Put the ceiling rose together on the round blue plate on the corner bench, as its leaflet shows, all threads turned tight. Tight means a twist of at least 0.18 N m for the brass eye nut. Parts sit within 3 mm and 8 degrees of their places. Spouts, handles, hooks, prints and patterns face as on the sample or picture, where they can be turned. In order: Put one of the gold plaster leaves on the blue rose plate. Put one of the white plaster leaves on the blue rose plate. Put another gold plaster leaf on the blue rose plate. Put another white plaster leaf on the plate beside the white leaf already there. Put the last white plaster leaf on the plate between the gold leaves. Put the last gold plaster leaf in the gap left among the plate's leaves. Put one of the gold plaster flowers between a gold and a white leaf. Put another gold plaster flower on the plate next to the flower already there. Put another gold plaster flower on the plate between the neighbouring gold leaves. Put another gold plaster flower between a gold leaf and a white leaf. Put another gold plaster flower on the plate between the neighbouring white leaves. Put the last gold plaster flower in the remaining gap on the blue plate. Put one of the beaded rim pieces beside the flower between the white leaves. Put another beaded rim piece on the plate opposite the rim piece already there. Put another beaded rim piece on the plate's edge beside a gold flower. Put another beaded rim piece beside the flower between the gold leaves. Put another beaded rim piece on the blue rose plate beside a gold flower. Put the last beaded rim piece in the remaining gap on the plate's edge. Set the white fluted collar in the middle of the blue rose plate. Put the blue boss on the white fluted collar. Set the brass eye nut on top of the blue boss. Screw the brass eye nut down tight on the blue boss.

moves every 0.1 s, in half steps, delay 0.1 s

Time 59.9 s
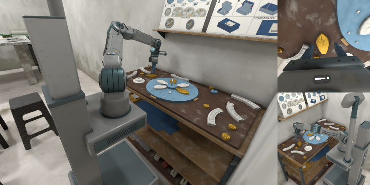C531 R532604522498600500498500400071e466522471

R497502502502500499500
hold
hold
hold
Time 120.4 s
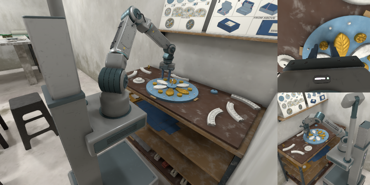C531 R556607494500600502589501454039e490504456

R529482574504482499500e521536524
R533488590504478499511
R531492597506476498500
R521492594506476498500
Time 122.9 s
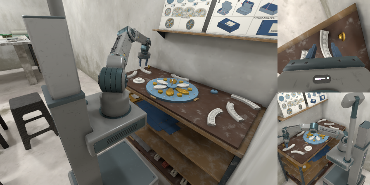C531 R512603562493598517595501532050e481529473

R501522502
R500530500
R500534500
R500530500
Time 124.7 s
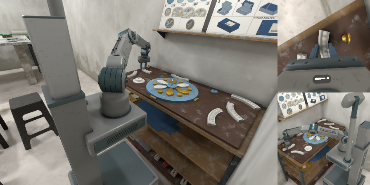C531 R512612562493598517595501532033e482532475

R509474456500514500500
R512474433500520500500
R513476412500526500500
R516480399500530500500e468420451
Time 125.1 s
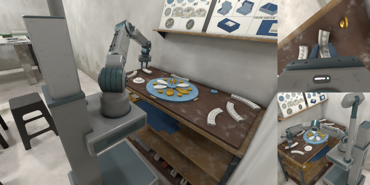C531 R514607551495598519598501520033e479520470

R519480393497532500500
R519480393497532500500
R519482393497534500500
R519482393498534501500
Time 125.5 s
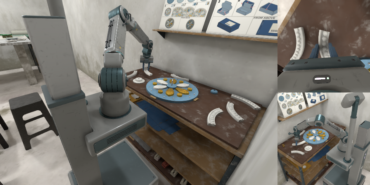C531 R518603528500598519600501496033e473504458

R519484393500532500500e486450445
R520486391499532498500
R517494394497532500500
R520502397498532501500
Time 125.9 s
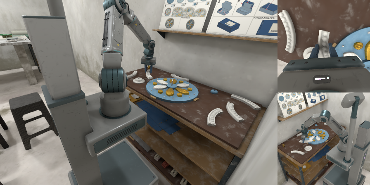C531 R522600505505598518596501471033e470492446

R518510408498530501500
R513514422500524500500
R510514444499518498500
R506510465497512500500
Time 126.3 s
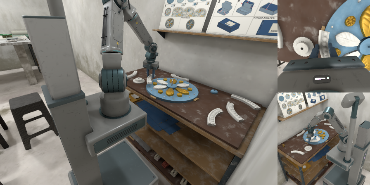C531 R526603486507598517588502453033e471486437

R503506485
hold
hold
hold
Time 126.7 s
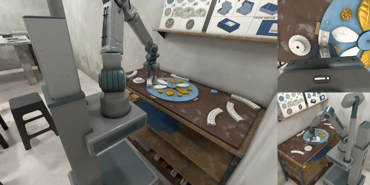C531 R526604483508598515586501449033e472485436

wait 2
R500502500
R500506500
R499514498e502506509
R500518497e504508512
R502520499503500500500e507508512
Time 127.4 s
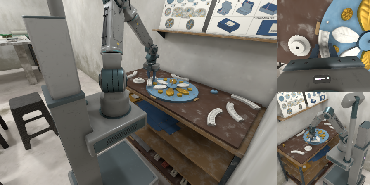C531 R526606483508598515586501450033e472486437

R500520500e507508512
R500516500e506506508
R500510500e504504505
Re502502503
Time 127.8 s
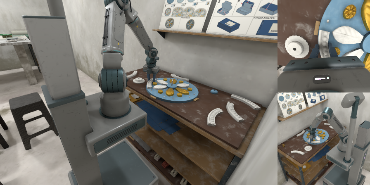C531 R527610483508598517586502450033e473487440

hold
hold
hold
R499504498500500500510
R500504500500500500508
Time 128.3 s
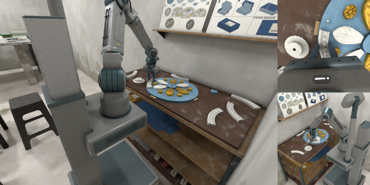C531 R527610483508598517586502450033e473488440

R500502500
hold
hold
hold
R500494500
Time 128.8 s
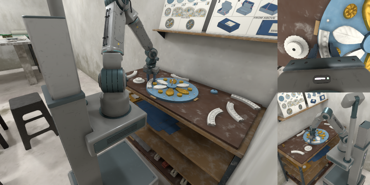C531 R526610483508598517586501450041e473488440

R500488500
R495480504498500501500
R490474510497500502500
R475468524494502502500
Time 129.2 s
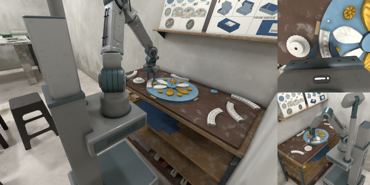C531 R526607484507598516586502449041e472487439

R459466539491504504500
R441472555488504507500
R432482566484506509509
R425492573484506509500
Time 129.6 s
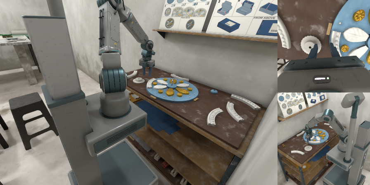C531 R516601493504600508585501447041e464488440

R421500575486506511500e462544546
R420504573484506512500e468550550
R423508574484504512500e476552551
R428512567486504511500
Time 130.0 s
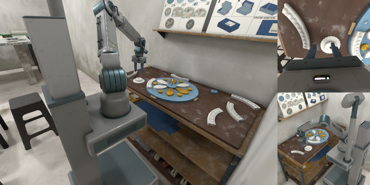C531 R499600509496600495582501443050e456497450

R440514556489504508500
R457514540492504506500
R474512525496502505500
R488506511
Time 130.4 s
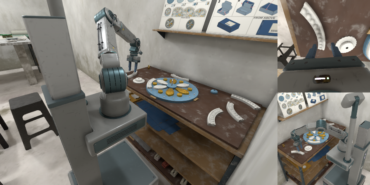C531 R487603520490599487581500441050e453507458

hold
R500500500500500500500
R500500500
hold
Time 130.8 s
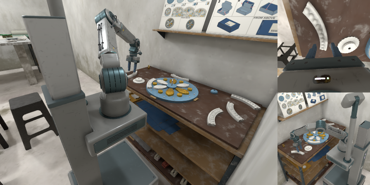C531 R486604521489599487581501441050e453508459

hold
hold
R501504502
R502512499
R502522499
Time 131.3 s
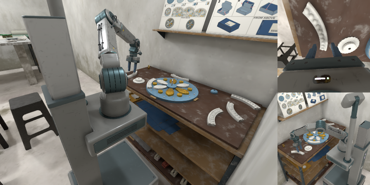C531 R486604521489599487581501441050e454508460

R500528500
R500532500
R500532500e495520514
R500526500
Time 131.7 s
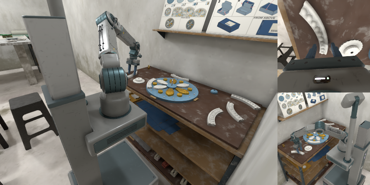C531 R486611521489599487581501441050e454511461

R500516500
hold
hold
R500500500500500500477
hold
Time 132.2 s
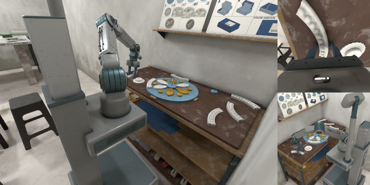C531 R486614521489599487581501441050e453513463

hold
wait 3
R500496500500500500490
R502490499
R509482496
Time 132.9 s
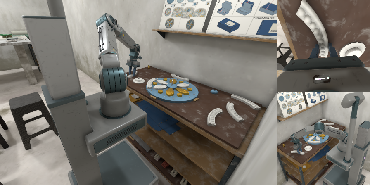C531 R486614521489599487581501441033e453513463

R522476489
R545474476
R565476466
R584480459498498501500
